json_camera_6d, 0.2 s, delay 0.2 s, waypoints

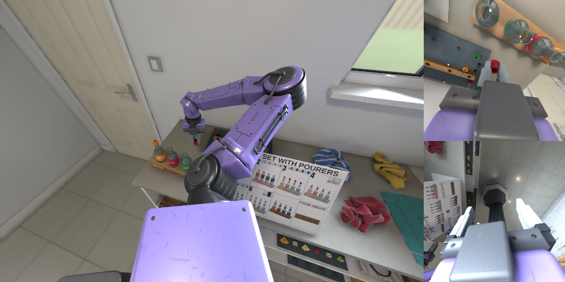R 438 271 113, 0 70 72, 9 71 -69, 94. L -80 -4 713, 1 70 72, -100 -6 6, 18. Base. Head 85 46. Camera 703, 0 -70 -72
{"right": {"position": [0.438, 0.271, 0.113], "rotation": [0.996, -0.062, 0.061, 0.086, 0.714, -0.695], "gripper": 0.094}, "left": {"position": [-0.080, -0.004, 0.713], "rotation": [-0.086, 0.713, -0.696, -0.996, -0.058, 0.064], "gripper": 0.018}, "base": [0.000, 0.000, 0.000], "head": [1.483, 0.798]}

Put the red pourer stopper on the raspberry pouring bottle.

{"right": {"position": [0.438, 0.271, 0.113], "rotation": [0.996, -0.062, 0.060, 0.086, 0.714, -0.695], "gripper": 0.094}, "left": {"position": [-0.182, -0.013, 0.668], "rotation": [0.192, 0.698, -0.690, -0.981, 0.136, -0.136], "gripper": 0.000}, "base": [0.000, 0.000, 0.000], "head": [1.481, 0.798]}
